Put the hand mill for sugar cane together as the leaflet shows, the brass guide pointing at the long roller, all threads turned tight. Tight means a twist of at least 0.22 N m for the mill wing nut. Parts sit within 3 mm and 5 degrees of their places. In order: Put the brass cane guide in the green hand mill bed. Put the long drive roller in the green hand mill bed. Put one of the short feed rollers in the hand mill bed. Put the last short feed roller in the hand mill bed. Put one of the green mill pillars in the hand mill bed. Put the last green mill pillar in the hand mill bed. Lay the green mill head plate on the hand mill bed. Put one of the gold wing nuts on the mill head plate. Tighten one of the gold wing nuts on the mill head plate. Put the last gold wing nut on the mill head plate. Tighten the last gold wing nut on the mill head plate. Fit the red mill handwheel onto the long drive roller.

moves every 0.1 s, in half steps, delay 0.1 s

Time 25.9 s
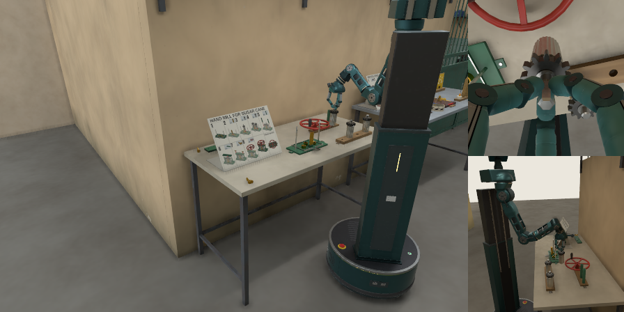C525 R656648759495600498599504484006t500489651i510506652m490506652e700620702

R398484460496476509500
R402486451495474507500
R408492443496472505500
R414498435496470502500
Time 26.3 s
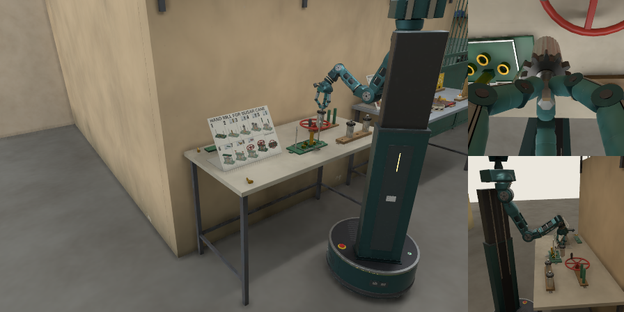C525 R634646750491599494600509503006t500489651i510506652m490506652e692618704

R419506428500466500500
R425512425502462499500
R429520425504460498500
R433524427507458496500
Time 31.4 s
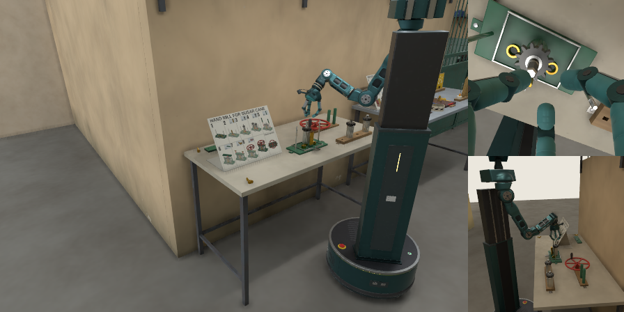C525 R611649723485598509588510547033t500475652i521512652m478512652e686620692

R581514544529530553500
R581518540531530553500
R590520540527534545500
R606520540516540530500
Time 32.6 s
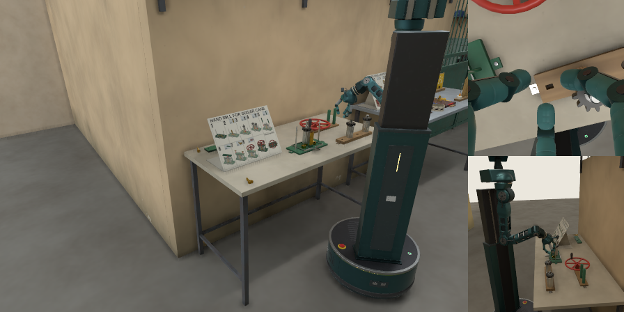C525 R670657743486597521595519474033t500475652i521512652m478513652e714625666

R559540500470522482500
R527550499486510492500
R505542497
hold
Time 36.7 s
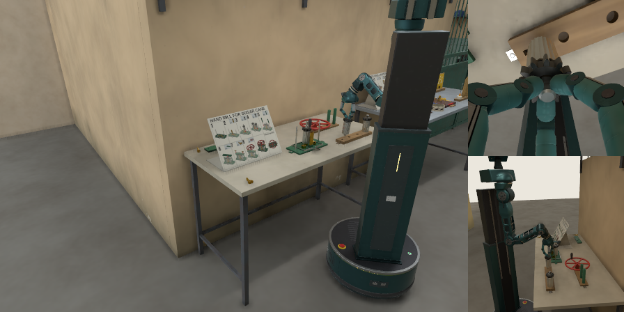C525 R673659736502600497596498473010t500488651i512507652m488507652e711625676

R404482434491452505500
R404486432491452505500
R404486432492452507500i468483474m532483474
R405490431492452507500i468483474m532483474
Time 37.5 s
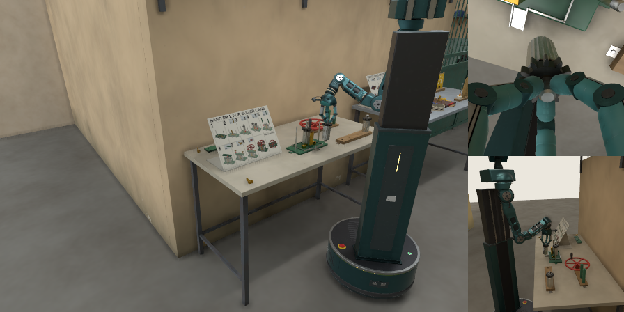C525 R631655706503599489591502542010t500488651i512507652m488507652e696623685

R389506472509460504500i468483474m533483474
R395508491516460500500i468483474m533483474
R409510509526462497500i468483474m533483474
R439506513522472499500i468483474m533483474
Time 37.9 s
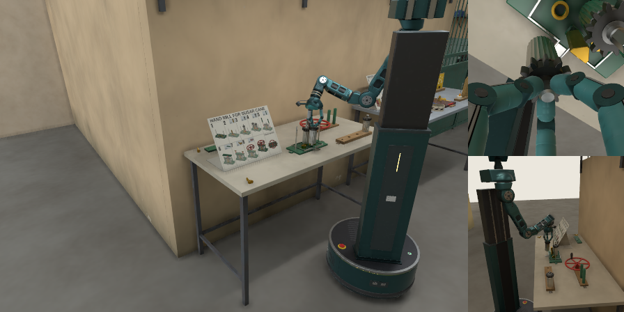C525 R609658699505600496573500569009t500488651i512507652m488507652e678617689

R474498507512488500500i468483474m533483474
R499494503503498501500i467483474m533483474
Ri467484474m533484474
Ri467484474m533484474
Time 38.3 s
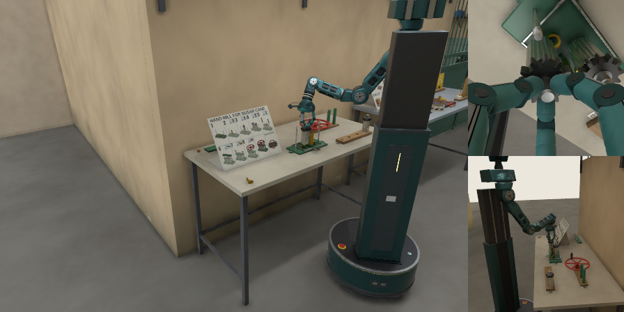C525 R600659701506600507563491577009t500488651i512507652m488507652e670613689

Ri467484474m533484474
R497496504i467484474m533484474
R499498514502498499500t500521486i467484474m533484474
R499500523i467484474m533484473
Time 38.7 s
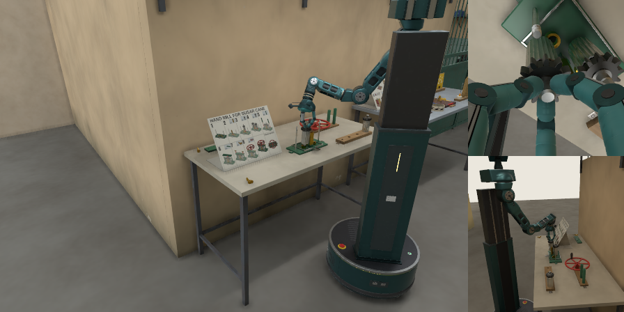C525 R601659701505600507563491577009t500488651i512507652m488507652e670613689

R500502525501498497500i467484474m533484473
R500500521i467484474m533484473
R501500511502500499500i467484474m533484474
R501502502i467484474m533484474
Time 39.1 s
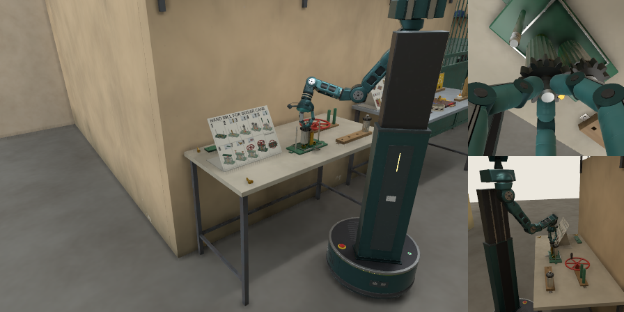C525 R600661706507599508562490578009t500488651i512507652m488507652e668612691

R501502497i467484474m533484474
R501502497i467484474m533484474
R502506499t500521487i467484474m533484474
R503510501i467484474m533484474
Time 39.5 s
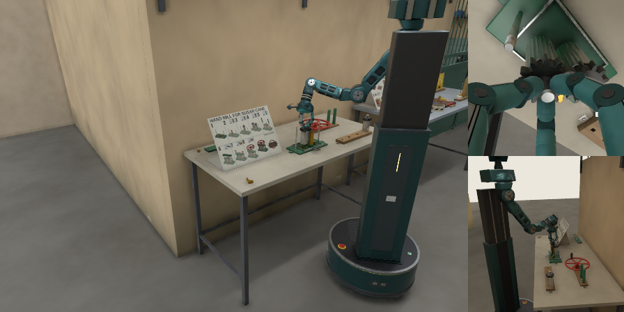C525 R600662706507599508562489577009t500488651i512507652m488507652e668612691

R503514501i467484474m533484474
R500512500i467484474m533484473
R499504498i467484474m533484473
Ri467485474m534484473
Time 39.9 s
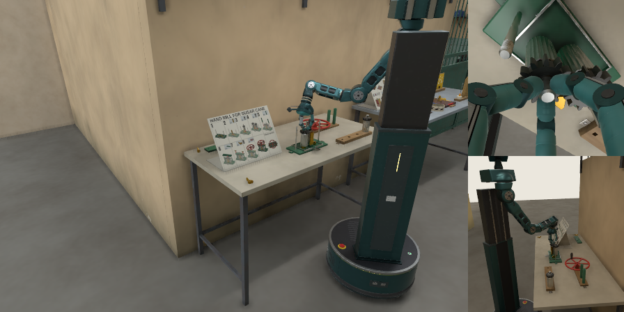C525 R600666706507599508562489577009t500488651i512507652m488507652e669612691

Ri467485474m534484473
Ri467485474m534484473
R500504500t500515491i475489483m525489483
R500502500t500505498i492496496m508496496
R502500499t500499500i501500500m499500500
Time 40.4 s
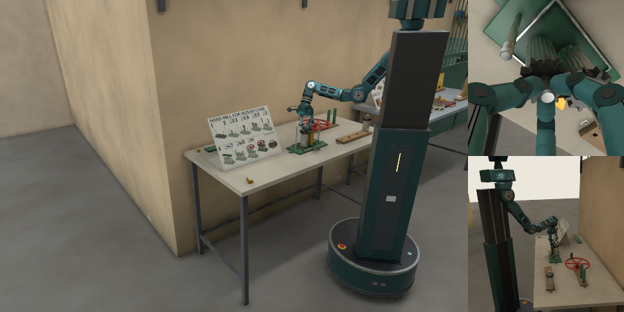C525 R600666706507599508562489577010t500488651i512507652m488507652e669612691

Rt500499500i501501500m499501500
Rt500498500i501501500m499501500
Rt500498500i502501500m499501500
Rt500493500i506503499m495503499
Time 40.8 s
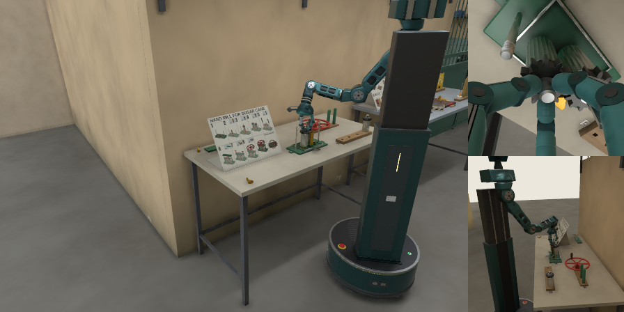C525 R600666706507599508562489577015t500486651i514508653m486508653e669612691

Rt500493500i506504499m493504499
Rt500494501i505503500m495503500
hold
R502500499t500497501
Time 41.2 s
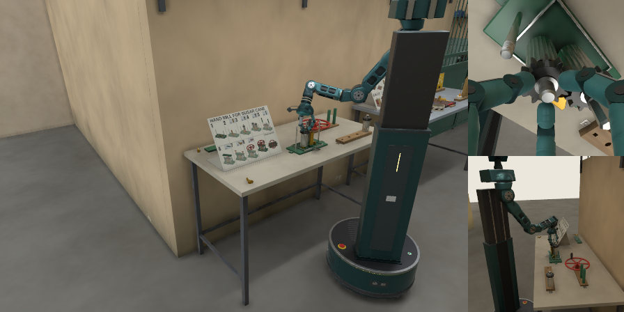C525 R600666706507599508562489577029t500479652i520512652m480512652e669612691

hold
Rt500497501
hold
Rt500497501
R500490500t500495501i501501500m499501500
R500470500
R506446511501504506500t500499500
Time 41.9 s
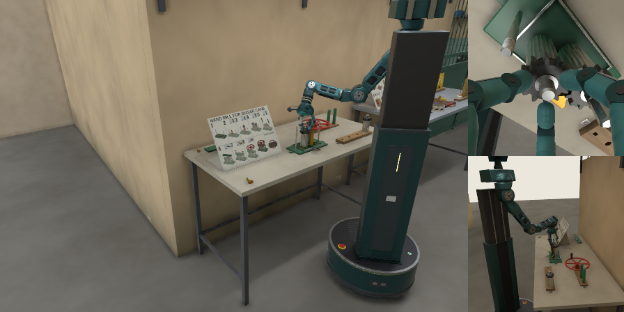C525 R601665706507599508562489577032t500475653i520512652m479512653e669612691

R521430525503512514500t500501500
R539436547508520527500t500502500
R560454568515524544500
R573470579520526553500
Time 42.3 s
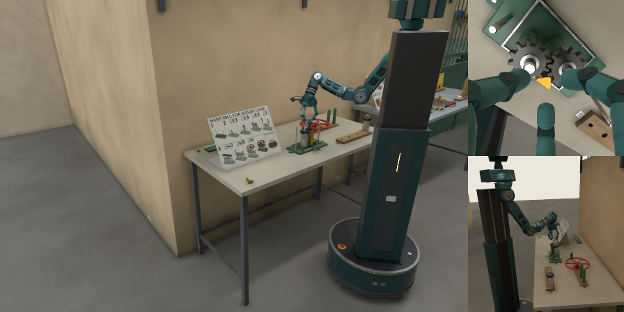C525 R604652712496599511569495572033t500475653i521512652m478512653e675616692

R579480582524528553500
R581486581529528553500
R582490576531528552500
R587494571534528550500
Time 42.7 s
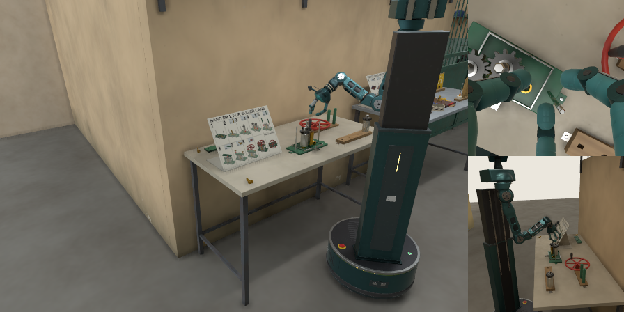C525 R619647730462587531580514558033t500475653i521512652m478512653e702625683

R590498569538530548500
R598502567532532537500
R606504565520536521500
R609506561508536507500
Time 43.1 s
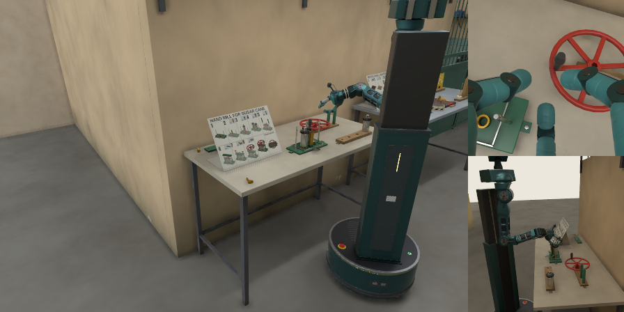C525 R638645745446561558584531546033t500475653i521512652m478513653e718625664

R610510556500536500500
R609514550485534490500
R608514543466534480500
R610514538454534478500
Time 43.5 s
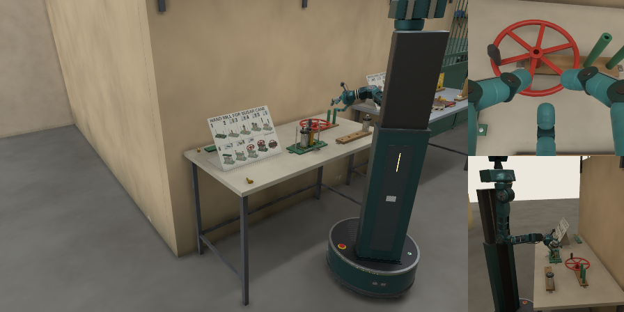C525 R662646757461562569592532523033t500475653i521512652m478513653e715624658

R610518534447534479500
R609522529444534481500
R612524525443534483500
R612524521442534486500
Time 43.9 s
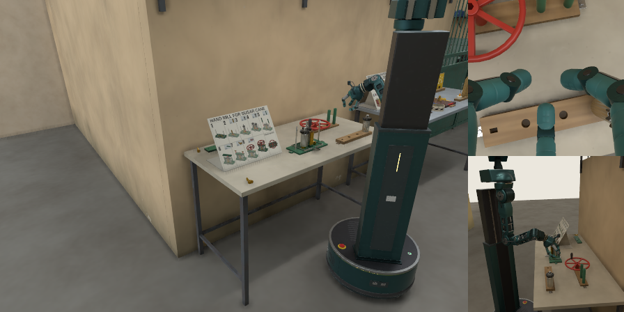C525 R685651764486587547598520491033t500475653i521512652m478513653e711625673

R612526517441532491500
R604532511448530497500
R592542506462526498500
R561550503478516498500
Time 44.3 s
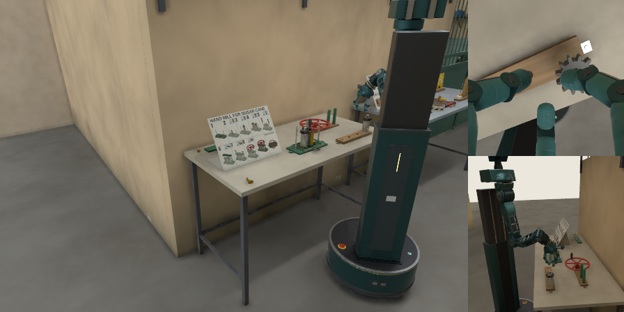C525 R709657766499600510593505464033t500475653i521512652m478513653e715623694

R525552500492506498500
R504538498
R499518498
hold
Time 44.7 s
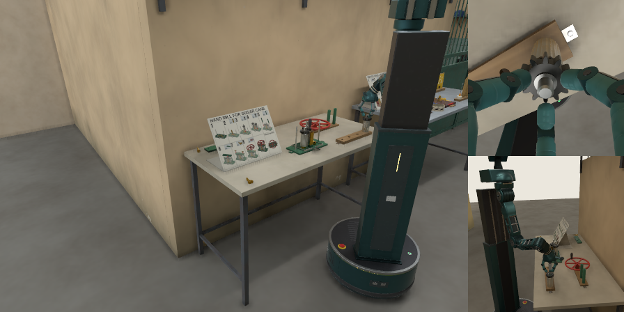C525 R717667766500600499590500457033t500475653i521512652m478513653e717622696

hold
hold
hold
hold
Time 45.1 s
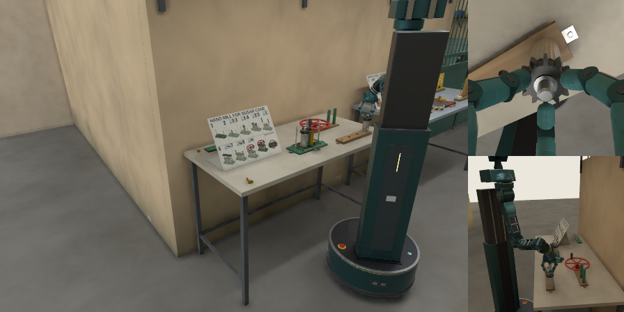C525 R717668766500600500590500457033t500475653i521512652m478513653e717623696

R498498501
hold
hold
Rt500501500m501499500
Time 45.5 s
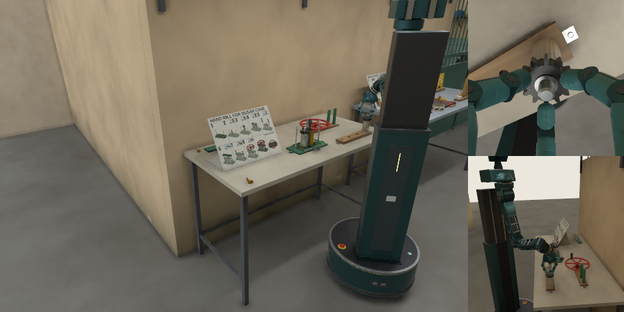C525 R717667767500600500590500457033t500475653i521512652m478513653e717623696

Rt500506500i496498500m505497500
R498500501
Rt500506500i496498500m505497500
R500500500t500506500i496498500m505497500
Rt500506500i496498500m505497500
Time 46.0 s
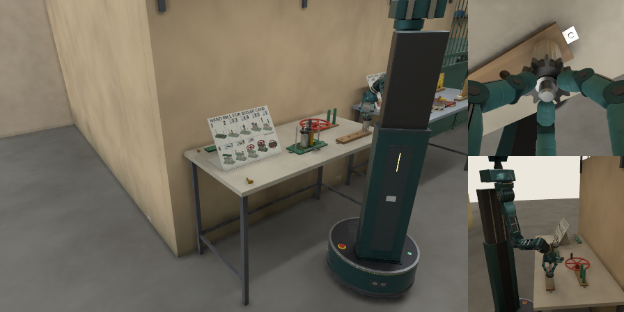C525 R717668767500600500590500457023t500481653i518510652m483510653e717623696

Rt500506500i496498500m505497500
Rt500505500i496497500m505497500
Rt500501499i496497500m501500499
Rt500504498i498499499m504498498
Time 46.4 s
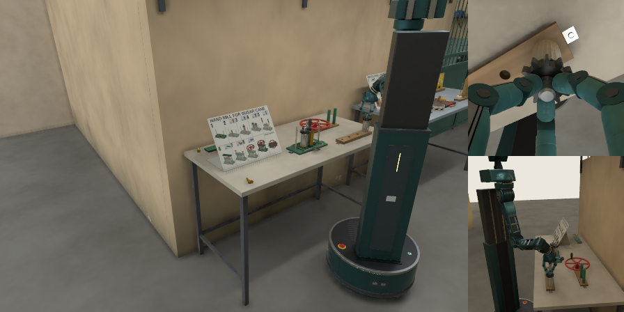C525 R717667767500600500590500457013t500487654i514508653m487508654e717622696

Rt500513493i487492492m516491491
Rt500520490i480488486m524486485
Rt500520488i479488485m524486483
R500494500t500520489i478488485m524486483
R500482500
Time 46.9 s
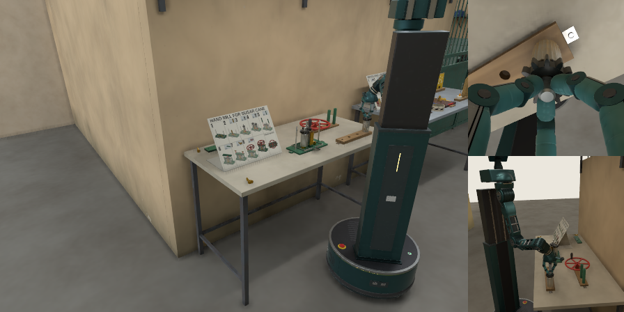C525 R717668767500600500590500457010t500488653i512507652m488507653e717623696

R500470500t500521488i477487483m526485481
R500462500t500523487i474485481m529483479
R500464500t500525485i472484479m531482476
Rt500526483i471483477m532481473
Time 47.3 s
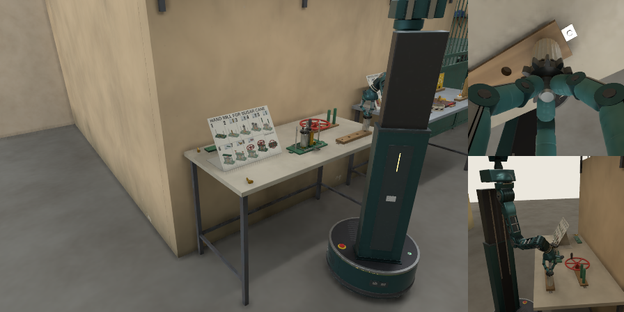C525 R717663767500600500590500457010t500489653i512507652m488507653e717622697

R500490500t500526484i472484478m532481474
Rt500525484
Ri473484479m531482475
R485488481
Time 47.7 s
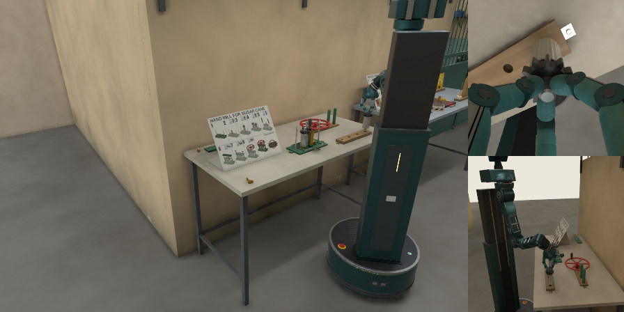C525 R717661767500600500590500457009t500489653i512507652m488507653e717622698

R462478452
R440470428500496500500
R424468416500492500500
R417470415500486500500
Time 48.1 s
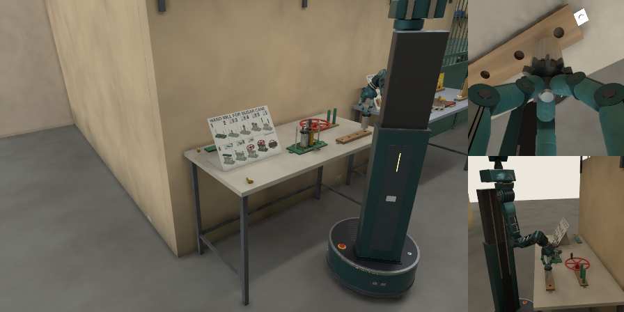C525 R710658758500600500591500458009t500489653i512507652m488507653e714624690

R413472420498480501500
R410476426498476501500
R405482431500472500500
R401488436500466500500
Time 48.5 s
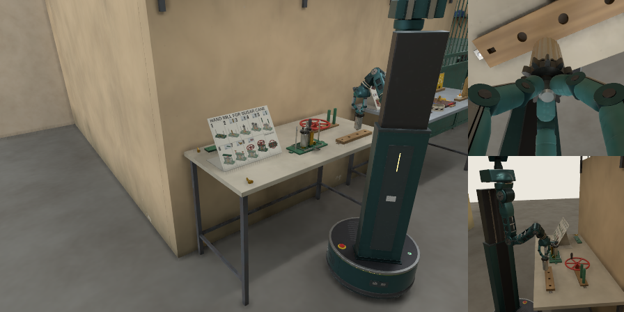C525 R691652741501600500596499471009t500489653i512507652m488507653e711625677

R397492440498460501500
R393496447498456501500
R391500455498452501500
R394504464498450501500
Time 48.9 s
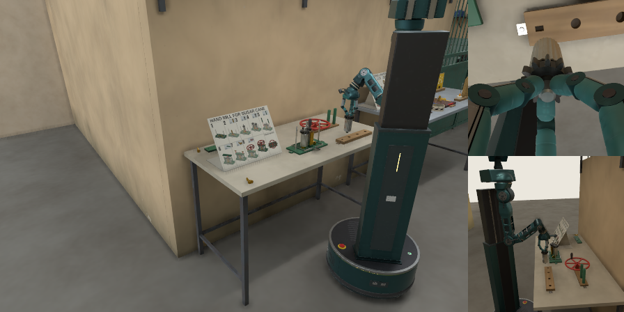C525 R669651727502600500600498499009t500489653i512507652m488507653e711625675

R401506472498448501500
R406508478498448501500
R410510481498448501500
R414512485499448503500
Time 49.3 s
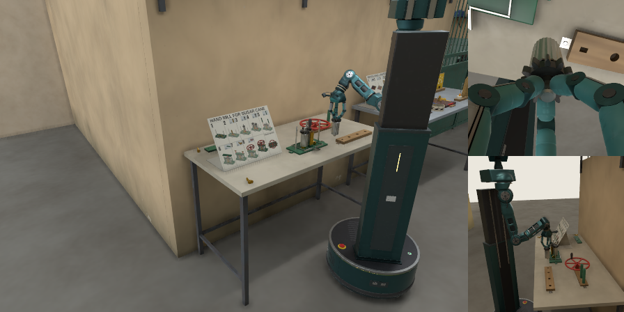C525 R648654720503600500593497536009t500489653i512507652m488507653e703625683

R421512489499448503500
R423512492498452501500
R424512494498458501500
R444506494498470501500
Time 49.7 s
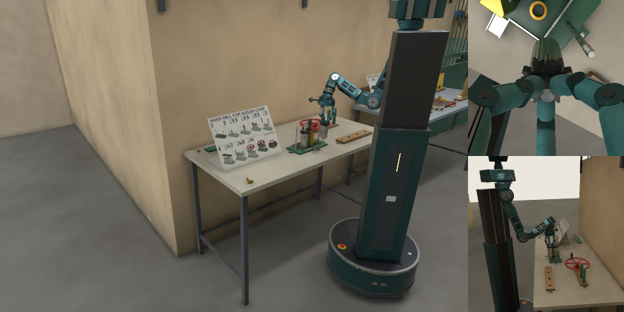C525 R631658717503600500573497568009t500489653i512507652m488507653e691621690

R476498497t499524485i473485480m531481475
hold
hold
hold
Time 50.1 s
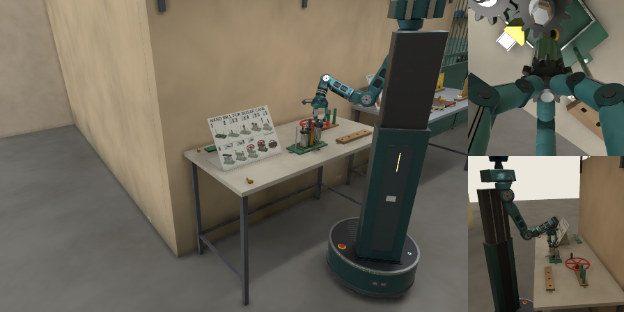C525 R623659716503600500563498577009t500489653i512507652m488507653e685619693

hold
R489500506
R480504513t499524485i473486480m531481475
R478502514500498500500t499524485i473486480m531481475
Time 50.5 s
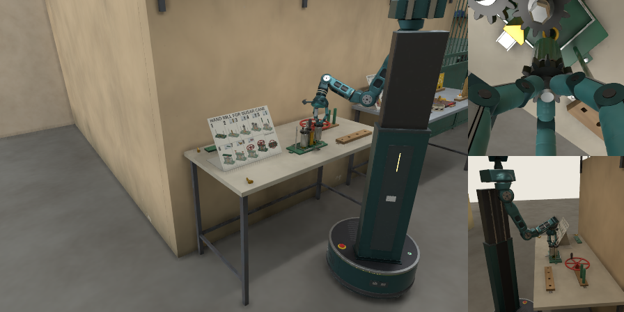C525 R623659717503600500564498577009t500489653i512507652m488507653e684619694

R483500511t499524485i473486480m531481475
R491502505t499524485i473486480m531481475
R498502501t499524485i473486480m531481475
R502502499t499524485i473486480m531480475
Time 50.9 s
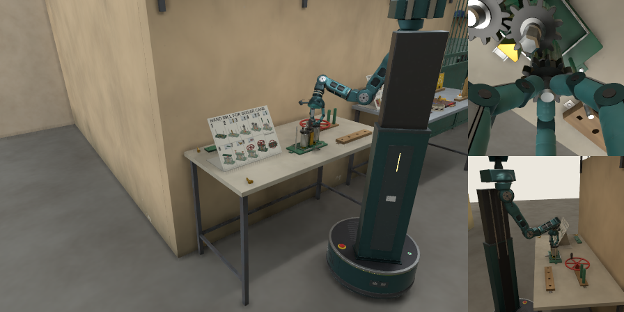C525 R619661719503600500563498578009t500489653i512507652m488507653e681617696

R502504499t499524485i473486480m531480474
R502508499t499524485i473486480m531480474
R502510499t499524485i473486480m531480474
R502512499t499524485i472486480m531480474
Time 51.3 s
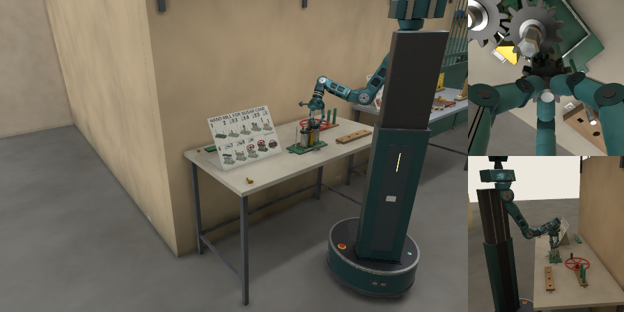C525 R619663719503600500563498578009t500489653i512507652m488507653e682617696

R502512499t499524485i472486480m531480474
Rt499524485i472486480m531480474
R502502499t499524485i473486480m531480474
Rt499524485i472486480m531480474
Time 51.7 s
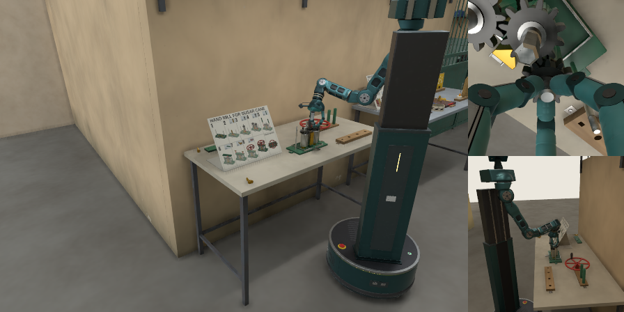C525 R619666719503600500563498578009t500489653i512507652m488507653e682617695

Rt499524485i472486480m531480474
R500506500t499519489i478489486m525484482
R502504499t500507497i492496496m509494495
R502502499t500499500i501500500m499500500
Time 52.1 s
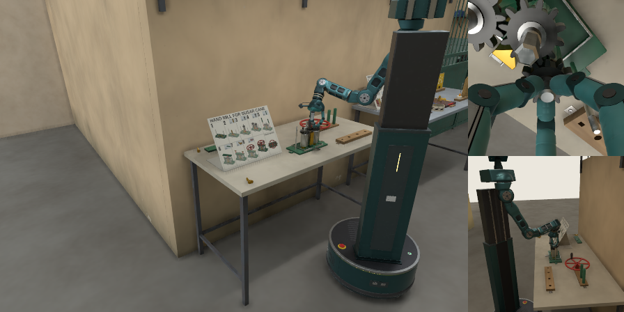C525 R619666719503600500563498578009t500489653i512507651m488507653e682617695

Rt500499500i501501500
R500502500t500498500i501501500m499501500
Ri501501500m498501500
Rt500493499i505503500m496503499
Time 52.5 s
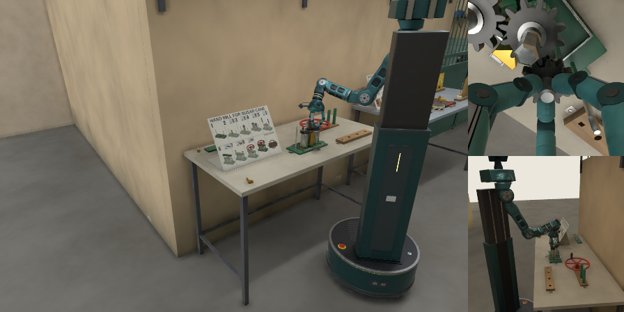C525 R619666719503600500563498578014t500486653i514508652m486508653e682618695

Rt500489499i509505500m493504499
Rt500491499i507504500m495503499
Rt500497500i502501500
R500488500t500497500i503502500m496502500
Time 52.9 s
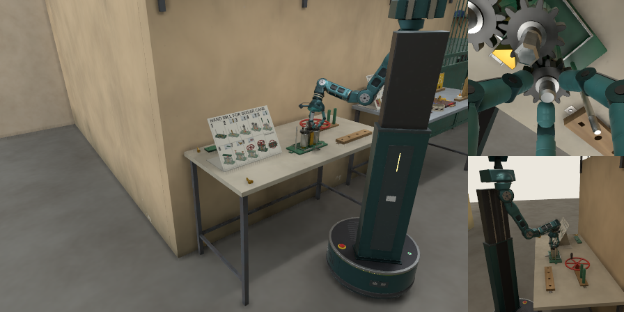C525 R619666719503600500563498578030t500476652i521512652m480511652e682618695

R500468500t500496500m496503500
R508448511503508505500
R519436531510524518500
R532448551515536531500
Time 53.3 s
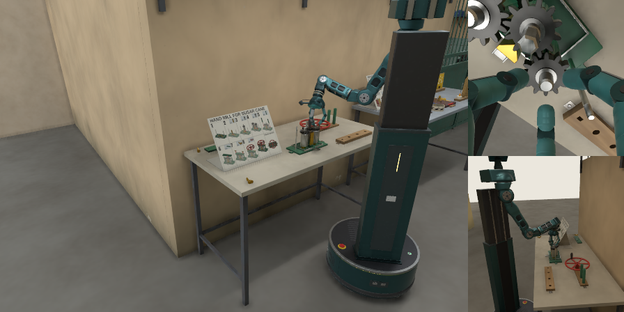C525 R619659720501600501565499576038t500472652i523513652m476514652e682618696

R543472566519540540500
R548492576525542546500i501500500
R548502579528544546500
R548506579529544545500
